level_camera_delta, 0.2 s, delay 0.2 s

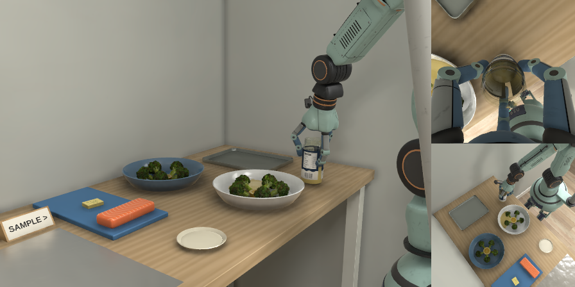R 268 303 1166, -7 95 29, 95 16 -28, 53, tips 0 -33 146, 29 18 146, -31 20 146. Base. Camera 1238, 0 23 97, 100 1 0

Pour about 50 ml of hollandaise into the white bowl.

R500500500500500500501t500498500i502501500m498501500
